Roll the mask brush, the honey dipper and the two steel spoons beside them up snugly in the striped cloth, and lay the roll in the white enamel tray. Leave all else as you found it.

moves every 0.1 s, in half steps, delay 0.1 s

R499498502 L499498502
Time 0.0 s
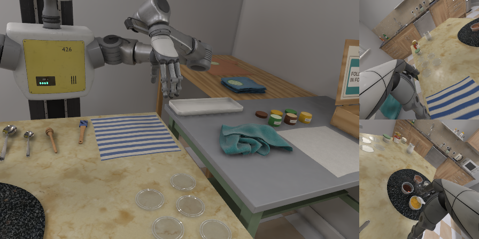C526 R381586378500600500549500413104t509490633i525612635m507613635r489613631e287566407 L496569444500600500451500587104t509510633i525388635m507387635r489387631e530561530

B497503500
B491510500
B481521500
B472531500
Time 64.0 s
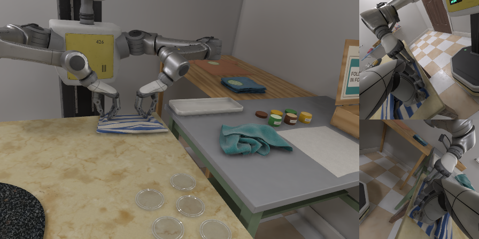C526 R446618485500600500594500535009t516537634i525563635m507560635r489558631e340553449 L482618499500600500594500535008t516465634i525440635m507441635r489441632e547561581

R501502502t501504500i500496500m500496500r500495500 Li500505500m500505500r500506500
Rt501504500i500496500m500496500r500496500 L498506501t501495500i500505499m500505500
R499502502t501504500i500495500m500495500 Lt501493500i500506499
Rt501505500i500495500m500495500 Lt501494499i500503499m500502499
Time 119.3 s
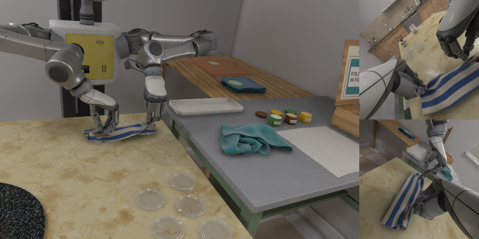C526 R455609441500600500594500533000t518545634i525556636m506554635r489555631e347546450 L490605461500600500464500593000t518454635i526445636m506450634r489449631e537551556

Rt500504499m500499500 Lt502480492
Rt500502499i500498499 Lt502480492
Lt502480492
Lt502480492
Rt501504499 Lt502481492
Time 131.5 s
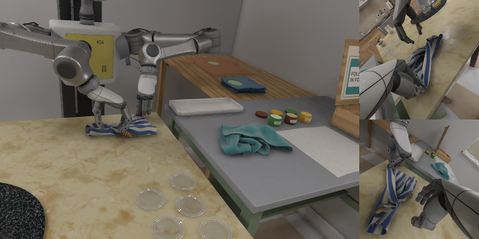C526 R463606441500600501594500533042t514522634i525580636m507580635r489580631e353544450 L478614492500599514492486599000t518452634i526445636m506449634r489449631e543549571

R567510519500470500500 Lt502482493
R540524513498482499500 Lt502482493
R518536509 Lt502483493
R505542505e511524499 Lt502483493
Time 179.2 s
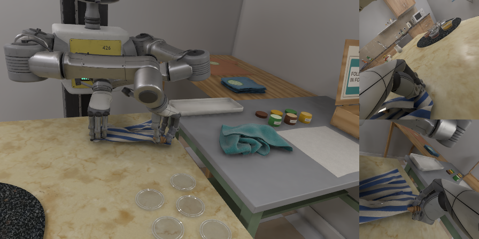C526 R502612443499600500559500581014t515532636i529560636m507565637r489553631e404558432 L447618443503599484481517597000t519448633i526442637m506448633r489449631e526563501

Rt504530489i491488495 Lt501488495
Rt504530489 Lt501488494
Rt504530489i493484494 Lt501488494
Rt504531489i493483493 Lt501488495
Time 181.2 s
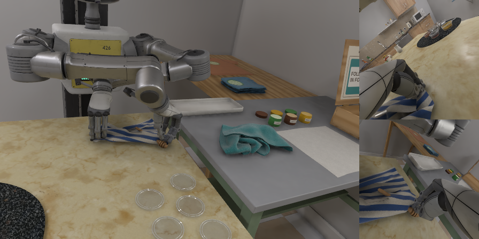C526 R503612443499600500560500580000t519549632i527554635m506552633r489552631e405558432 L447618443503599484481517597000t519448633i526442637m506448633r489449631e526563501

Rt502524488 Lt501488494
Rt502524488 Lt501487495
Rt501516493i494488495m500498499 Lt501487495
Rt501507496i496493497m500500501 Lt501487495
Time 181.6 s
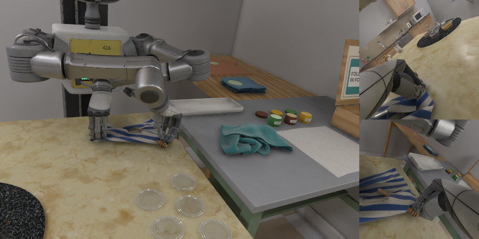C526 R503612443499600500560500580000t519550632i527554635m506552633r489555631e405558432 L447618443503599484481517597000t519448632i525442637m506449633r489449631e526563501

Rt500499500i498497499m500502502 Lt501487495
Rt499496500i500498499m500503501 Lt501487495
Lt501487495
Lt501488494
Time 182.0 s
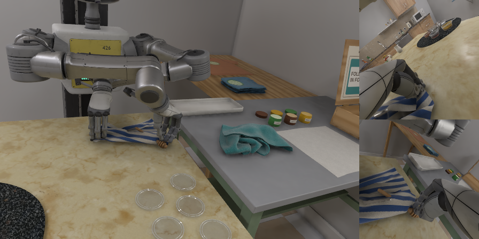C526 R503612443499600500560500580000t518545633i526555636m506554634r489555631e405558432 L447618443503599484481517597000t519448633i526442637m506448633r489449631e526563501

Ri500499500 Lt501488494
Lt501488494
Rt500501500 Lt501487495
Rm500499500 Lt501487495
Rt503513496i498492497m500496499 Lt501487495
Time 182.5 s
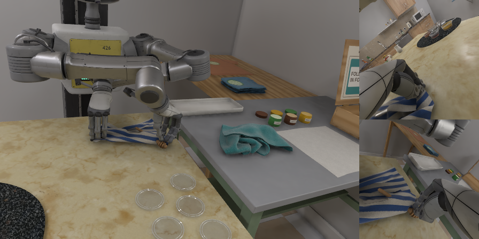C526 R503612443499600500560500580000t518544633i526555636m506556635r489555631e405558432 L447618443503599484481517597000t519449632i525442637m506449633r489449631e526563501

Rt501505499i499496499m500499500 Lt501487495
Rt500501500i499499500 Lt501487495
Rt500499500 Lt501488495
Lt501488494
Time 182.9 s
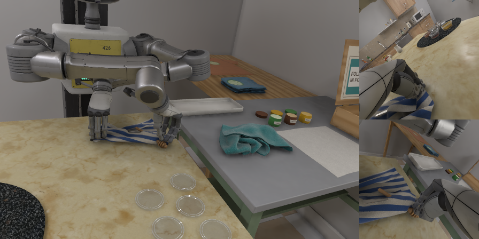C526 R503612443499600500560500580000t518545633i526555636m506555635r489555631e405558432 L447618443503599484481517597000t519448633i525442637m506448633r489449631e526563501

Lt501488494
Ri500498499 Lt501488494
Lt501487495
Rm500501500 L499510504t501487495
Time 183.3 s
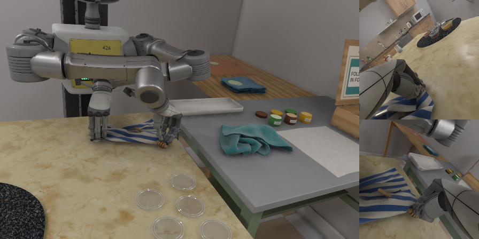C526 R503612443499600500560500580000t518544633i525555636m506555635r489555631e405558432 L447618443503599484481517597000t519449632i525442637m506449633r489449631e526563501

R499496502t499496501i501505501m500506501r500506501 L500484506t501487495
R499492502t498486501i502514501m501516501r500515501 L502456507t501487495
R499490502t497480501i501520501m500521501r500519500 L504434509t501486494
R497488503i499516500r500512499 L509434513500502500500t501486494
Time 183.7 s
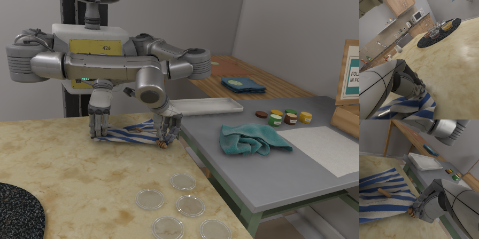C526 R503612443499600500560500580000t517542633i526557636m506558635r489559632e405558432 L447616443503599485481516597000t519450633i525443637m506449633r489449631e526560502

R498490501i498511499m500509500r500509499 L525454523504514499500t501486494e537460539
R499490502r500505500 L542474534511526499500t501486494e558474560
R501492502 L555488542515532500500t500496498i499507497m500497501r500496500e572486576
R499490502 L560494546515534500500t500496498e570490584
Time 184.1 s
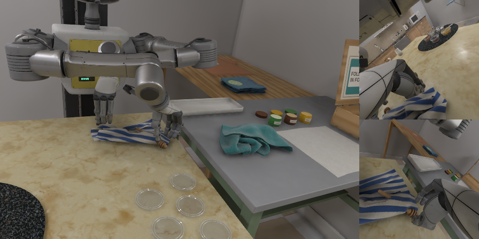C526 R503610443500600500560500580037t514524634i525577636m507578636r489577631e405557432 L452605448503599488490513599000t519450633i525443637m506449633r489449631e533552509

R498492499 L560498547515536498500t500496499
R498492499 L560498547515536498500t500500499i498506497m500498501
R498496499500504500500 L560498547515536498500t500503500i498505498
R498496499500510500500 L560498547515536500500i499505499m500498502
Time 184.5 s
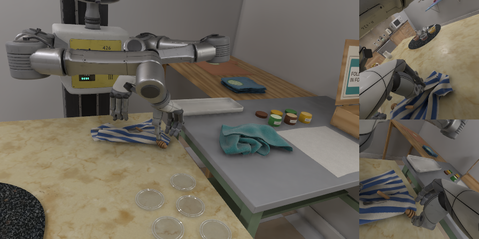C526 R503608443499600500560500580038t514523634i525578636m507578636r489578631e405556433 L463604456502600496512504599000t519449633i527442636m506447633r489445631e547549527

R497496497501512498500 L557500543515536500500i499504499
R497496495501512498500e492490498 L554504538515532500500
R497498495500512500500 L544518529511520499500t500502500
R499498496498512499500 L536530518
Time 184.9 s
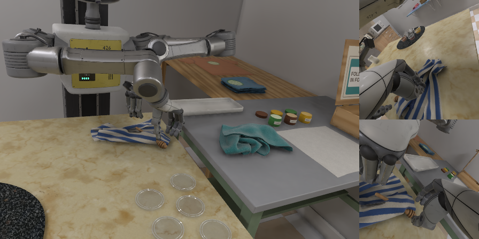C526 R503608442500600500565500576038t514523634i525578636m507578636r489578631e403555432 L477605467503600507539493592000t518451632i526442636m506448634r489445631e554546544

R499498496498512499500 L532540511501502498500i499503499
R497498495500512500500 L529540508
L517526507
L503510503
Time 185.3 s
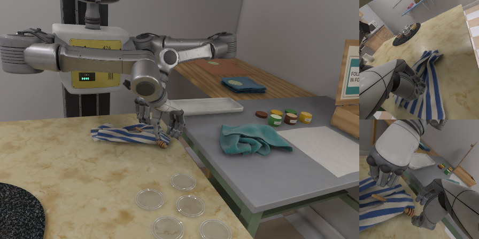C526 R504608441500600500571501570039t514523634i525578636m507578636r489578631e401553431 L484611470503600508543491590000t518452632i526443636m506447634r489445631e557550550

Lt500502500m501498500
Li499502499
hold
hold
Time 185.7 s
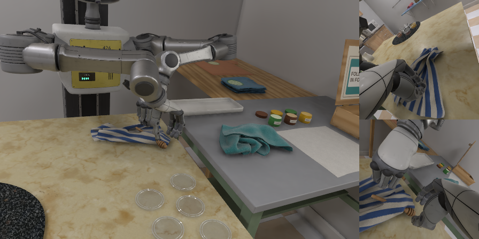C526 R504608441500600500573500569039t514523634i525578636m507578636r489578631e401553431 L485614470504600508543491590000t518452631i526443636m507446634r489445631e558551550

Li500502500
L496498501m500499501
hold
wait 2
R504506495500506500500t501504500i500496500m500496500r500497500 L498502499e497496495
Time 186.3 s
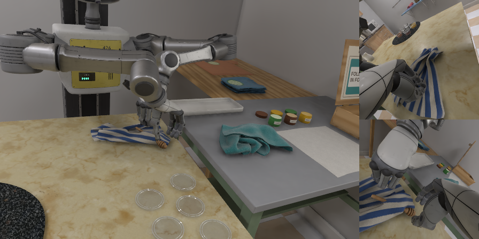C526 R504608441500600500573500569039t514523634i525578636m507578636r489578631e401553431 L485613470504600508543491590000t518453632i526443636m506446634r489445631e558551550

R509512490500514500500t501506500i500494500m500494500r500495500 L498506499
R510514486501516498500i500494500r500495500 L498508499
R508514488499516498500t501504501i500496500m500496500r500495500 L498510499
R504516493t500502499m500499499r500497500 L498508499
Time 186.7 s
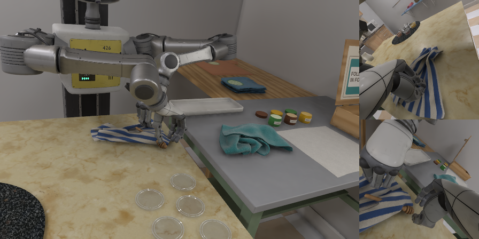C526 R506610439500600500578500562027t515529634i525572636m507572636r489573631e402553431 L485615470504600508543491590000t518453632i526443636m506446635r489445631e558551550

R501516498498504499500t501509498i499494499m500496499 L498506499
R498518501500502500500t500500499i500499500m500499500 L498506501i499502499
R498518501t500504500i500497499m500498500 L498506501t500500501
R498516501t499497501i500502500m500501500 L498506501t501493499i498509497m500501500r500504500
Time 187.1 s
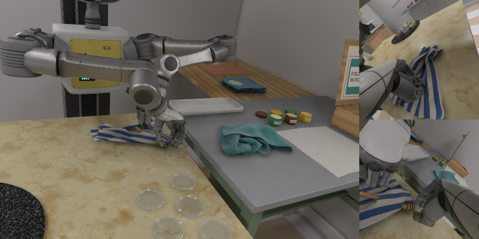C526 R506614438500600500581500559020t516533633i525568635m507570635r489571631e401555431 L485617470504600508543491590000t518453632i526444636m506446635r489445631e558552550

R497512503 L498504499t503486495i497513495m500503498
R497506503 Lt503485495i496514495
hold
Lt503486495
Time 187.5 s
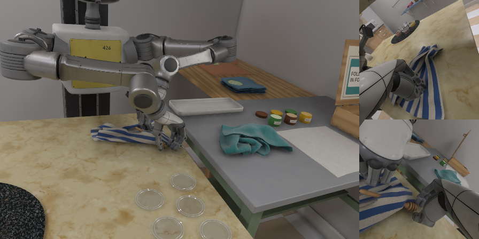C526 R506617438500600500581500559022t515532634i525570635m507570635r489571631e401557431 L485617470503600508543491590000t518451632i527445636m507446634r489449631e558553549

Li495513495
Lt503485494
Rt500501500i500499500m500499500r500498500 Lt501484494
Rt501504500i500496500m500496500r500495500 Lt501484494i495514494
Lt501484494
Ri500496500m500496500r500495500 Lt501484494
Rt500503500i500496500m500496500r500495500 Lt501485494
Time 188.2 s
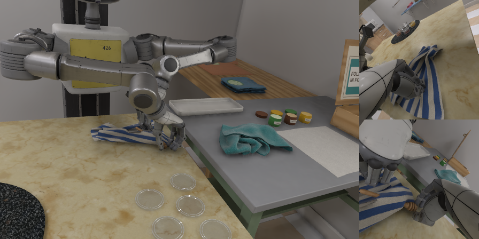C526 R506617438500600500581500559018t516534634i525567635m507568635r489567631e401557431 L485617470503600508543491590000t518451633i526444636m507446634r489449631e558553549

Ri500496500m500496500r500495500 Lt501485494
Rt500503500i500499500m500496500r500495500 Lt501485494
Rt500498500i500501500m500496500r500495500 Lt501485494
Rm500496500r500495500 Lt501485494
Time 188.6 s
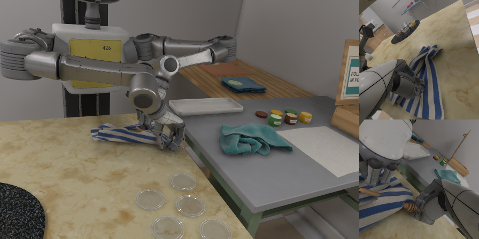C526 R506617438500600500581500559011t516536634i525564636m507563635r489561631e401557431 L485617470503600508543491590000t518451633i525444636m507446634r489449631e558553549

Rm500495500r500495500 Lt501485494
Rm500495500r500495500 Lt501485494
Rm500495500r500495500 Lt501485494
Rm500495500 Lt501485494
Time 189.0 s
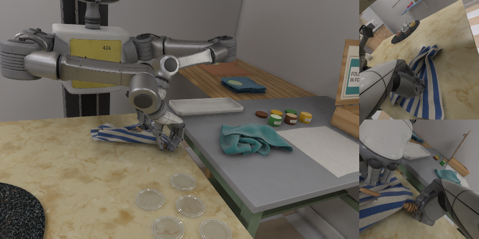C526 R506617438500600500581500559011t516534634i525565636m507558635r489555632e401557431 L485617470503600508543491590000t518451633i525444636m507446634r489449631e558553549

Rt500501500i500499500m500498500r500501500 Lt501485494
Rt501510498i499494499m500499499 Lt501485494
Rt500502500i500498500m500499500r500499500 Lt501485494
Rt500503500i500498500m500498500r500498500 Lt501485494
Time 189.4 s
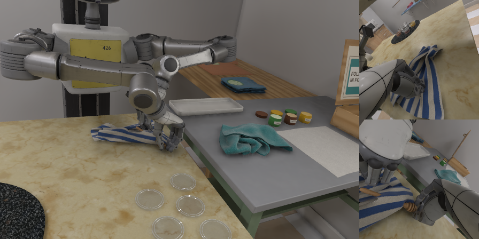C526 R506617438500600500581500559006t516536634i525564635m507553635r489553631e401557431 L485617470503600508543491590000t518451633i525444636m507446634r489449631e558553549

Rt500507498i500495498m500498499r500499500 Lt501485494
Rt502518494i499489496m499495497 Lt501485494
Rt503525490i498485494m499493496 Lt501485494
Rt502524491 Lt501485494
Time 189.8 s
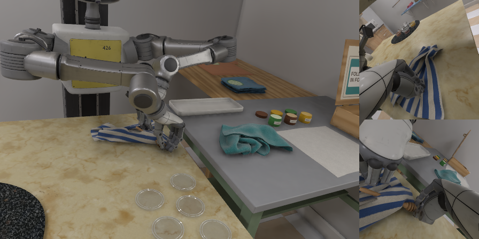C526 R506617438500600500581500559001t517539633i525563635m506550634r489552632e401557431 L485617470503600508543491590000t518451633i525444636m507446634r489449631e558553549

Rt501515495i497489496m500498499r500499500 Lt501485494
Rt500508498i498492498m500500501 Lt501485494
Rt500508497 Lt501485494
Rt501509497i498491497m500499500 Lt501485494
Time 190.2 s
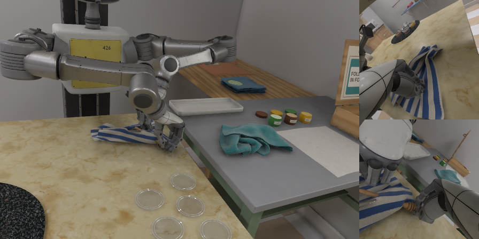C526 R506617438500600500581500559000t517541633i525563636m506549634r489551632e401557431 L485617470503600508543491590000t518450633i525444636m507446634r489449631e558553549

Rt501510497m500498499 Lt501485494
Lt501485494
Lt501485494
Lt501485494
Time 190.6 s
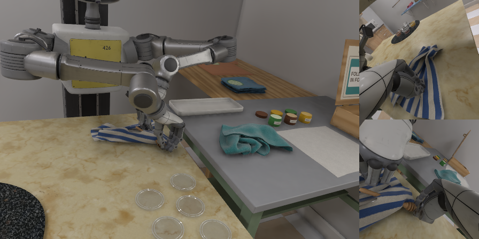C526 R506617438500600500581500559000t517540634i525563636m506549634r489551632e401557431 L485617470503600508543491590000t518450633i525444636m507446634r489449631e558553549

Lt501485494
Rt501510497i499491497 L498502501t501485494
Rt501510497 L498504501t501485494
Rt501510497 L499508502t501485494
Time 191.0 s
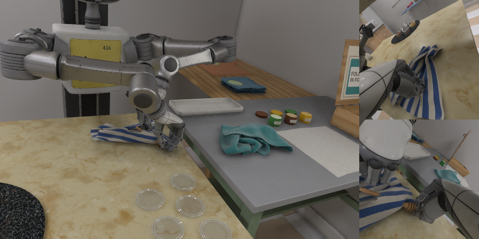C526 R506617438500600500581500559000t517540634i525563636m506549634r489551632e401557431 L485617470503600508543491590000t518450634i525444636m507446634r489449631e558553549

Rt501510497 L499510502t501485494
Lt501485493
Lt501485493
Lt501485493
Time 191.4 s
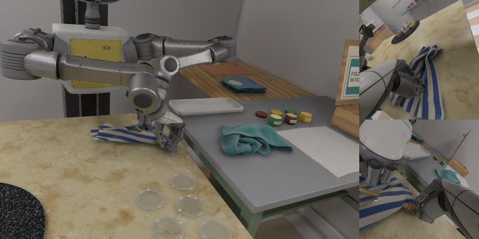C526 R506617438500600500581500559000t517540634i525563636m506549634r489551632e401557431 L485617470503600508543492590000t518451634i525444636m507446634r489449631e558553550

Lt501485494
Rt501513496i498490497m500498499 Lt501485494
Rt501510497i498491497 Lt501485494
Rt501512496i498490497 L499512502t501485494
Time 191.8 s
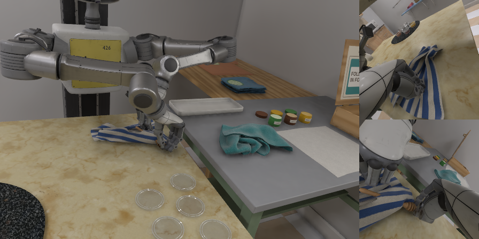C526 R506617438500600500581500559000t517541634i525563636m506549634r489551632e401557431 L485617470503600508543492590000t518451633i525444636m507446634r489449631e558553550

Rt501514495i498488496m500497499 Lt501485494
Rt501516495 Lt501484494
R499502498t501510497i499490497m500499499 Lt501484493
R502500494t501513496i498489496m499498499 Lt501484493
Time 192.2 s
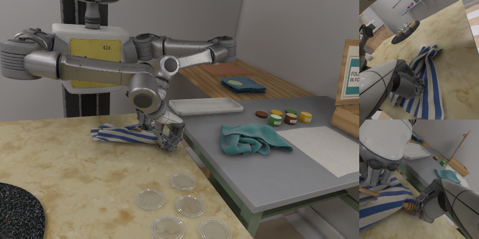C526 R506616438500600500581500559000t517541634i525563636m507549634r489551632e401557431 L485618469503600508543492590000t518451634i525444636m507446634r489449631e558553549

R505500489500502500500t501516494i498487495m499497498 Lt501484493
R508500488500504500500t502518493i497485495 Lt501485494
R508500488500504500500t502521492i497484494m500496498 Lt501485494
R507500489498504499500t502523490i497483493m500495497 Lt501485493
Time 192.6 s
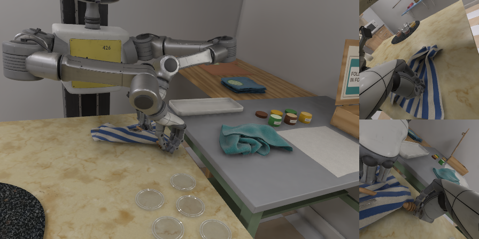C526 R507617436500600500582500558000t517541634i525563636m506548634r489551632e403557431 L485618469503600508543492590000t518451633i525444636m507446634r489449631e558553549

R506500487498504499500t502524490i497482493 Lt501484493
R506500487500504500500t502524490 Lt501484493
R508500488t502523490 Lt501484494
R508500488500504500500t502523490 Lt501485494
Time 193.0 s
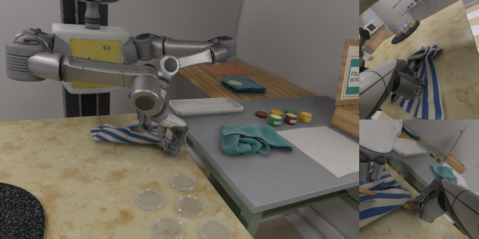C526 R509617434500600500583500556000t517542634i526563636m506548634r489551632e404558432 L485618469503600508543492590000t518451633i525444636m507446634r489449631e558553549

R507500489t502523490 Lt501484494
R506500487499504498500t502523490e512498503 Lt501484493
R506500487t502523490i496481492 Lt501484493
R506498487500504500500t502521492i496482493 Lt501484493
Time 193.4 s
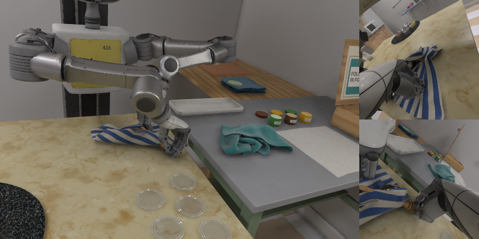C526 R511616431500600500584500554000t517543633i526563637m507548634r489551632e406558433 L485617469503600508543492590000t518451633i525444636m507446634r489449631e558553549

R505500491t502516494i497484494m499497498 Lt501485494
R502500494500502500500t502516494i497485494 Lt501485494
Rt501509497i498489496m500499500 Lt501485494
Rt501510497 Lt501484493
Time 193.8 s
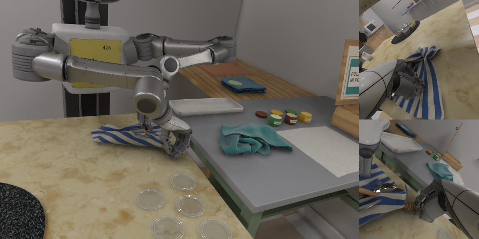C526 R512616429500600500585500552000t517542634i526563636m506548634r489551632e407558433 L485618469503600508543492590000t518451633i525444636m507446634r489449631e558553549

Rt501513495i498487495m500498499 Lt501484493
Rt502517494i497486495m500497498 Lt501484493
Rt502519493i497485495m500496498 Lt501485494
Rt502520492i497484494 Lt501485494
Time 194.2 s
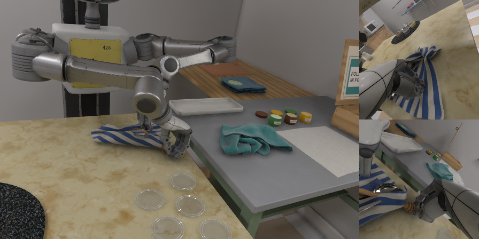C526 R512616429500600500585500552000t517542634i526562636m506548634r489551632e407558433 L485617470503600508543492590000t518451633i525444636m507446634r489449631e558553549

Rt503522491i497482493m499495497 Lt501485494
Rt503523490 Lt501484493
Rt503523490 Lt501484493
Rt503523490i495481492 Lt501484493
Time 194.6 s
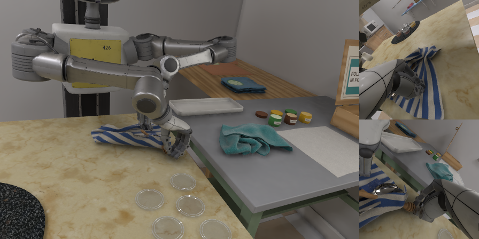C526 R512616429500600500585500552000t517543633i527562637m506548634r489551632e407558433 L485618469503600508543492590000t518451633i525444636m507446634r489449631e558553549

Rt503522490 Lt501485494
Rt503522490 Lt501485494
Rt503522490 Lt501485494
Rt503522491 Lt501484493
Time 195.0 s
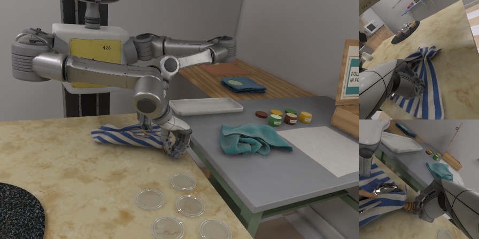C526 R512616429500600500585500552000t517543633i527563637m506548634r489551632e407558433 L485618469503600508543492590000t518451633i525444636m507446634r489449631e558553549

Rt503522491 Lt501484493
R501500498t503522491 Lt501484493
R502500494500502500500t503522491 Lt501485494
R503500490500504500500t503522491 Lt501485494
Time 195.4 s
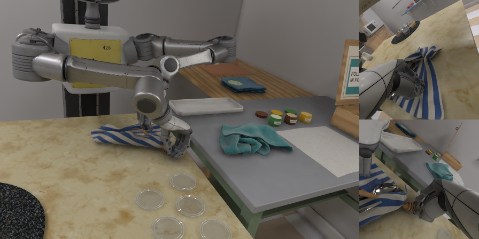C526 R512616429500600500585500552000t517543633i527562637m506548634r489551632e407558433 L485618469503600508543492590000t518451633i525444636m507446634r489449631e558553549

R506500487500506500500t502514495i496485495m500498499 Lt501484494
R506500487i496486495 Lt501484493
R506500487498504499500t503516494i496484494m500497498 Lt501484493
R504500487498506499500t503515495i497486495m500498499 Lt501484493
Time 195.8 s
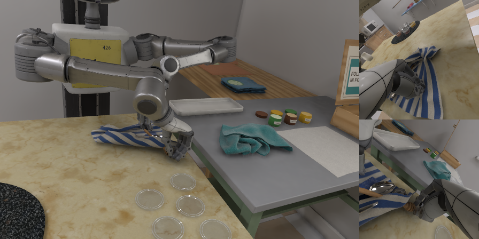C526 R513616427500600500587500549000t517542634i526562637m506549634r489551632e409558434 L485617469503600508543492590000t518451633i525444636m507446634r489449631e558553549

R504498487t503517493i497485494m499497498 Lt501485494
R506500487500504500500t503515495i497486495 Lt501485494
R506500487500506500500t503516494i497485494 Lt501484494
R506500487t503513495i497487495m500498499 Lt501484493
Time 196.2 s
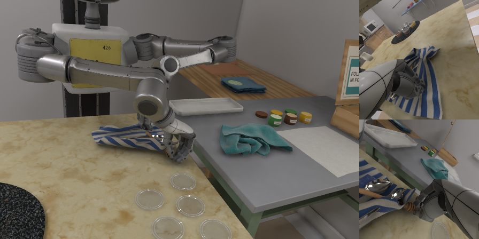C526 R514616424499600500589500546000t517542634i526562637m506548634r489551632e410558435 L485618469503600508543492590000t518451633i525444636m507446634r489449631e558553549

R504498487501504498500t503510497i497489496m500499500 L499512504t501484493
R505498491501504498500t500506498i499496499m500502500r500504500 Lt501484493
R502498494t500508497i499496498m500501499 Lt501485493
Rt500509497i499495498 Lt501485494
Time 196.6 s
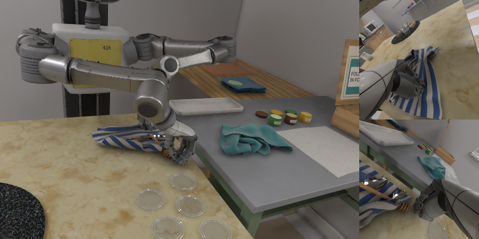C526 R516616421500600500590500543000t518546633i525556635m506551635r489553631e412559435 L485618469503600508543492590000t518451633i525444636m507446634r489449631e558553550

Rt500510496i499494497 Lt501484494
Rt501510496i499493497m500499499 Lt501484494
Rt501511496m500498499 Lt501484493
R496482501t500509496i498494497m500499499r500501500 L499504504t501484493
R487450503t500499499i500502500m500506501r500506500 L501486504t501484493
R476428504500506500500t498488501i501510501m500516503r500508499 L501468504t501485494
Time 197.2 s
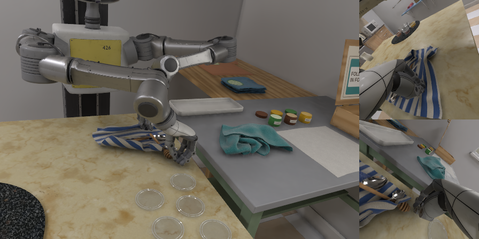C526 R516615421500600500590500543000t518547632i525557635m506552634r489555632e412559435 L485617470503600508543491590000t518451633i525444636m507446634r489449631e558553550

R461430508500518500500t497484502i501513501m500513501r500512500 L499452504t501485494
R443450509501536498500i500511501m500512500r500509500e420438476 L501450502t501485494
R428472511499552498500r500507500e398422480 L507452504t501485494
R420486513501560498500r500503500e398412493 L515458506500498500500t501485494
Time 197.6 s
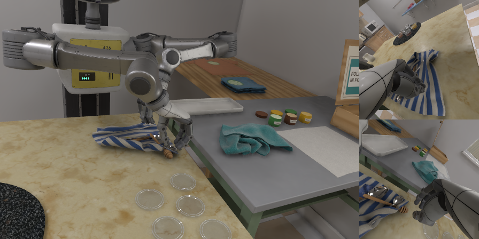C526 R509603422500600500595500531018t516533634i526569636m506566635r489567631e400548432 L486610470503600508543491590000t518451633i525443636m507446634r489449631e557548552

R415492516501564496500i499499500e407412506 L525462509500492500500t500493497i498508496m500501499r500496500
R416494518501564496500e418426511 L534466511500488500500t500493498i498508497m500501500
R418496521502564499500 L541470516500486500500t500496498i498507497m500501500
R426498521502564499500t500501500 L545472517501486498500t500501500i499504499m499500501
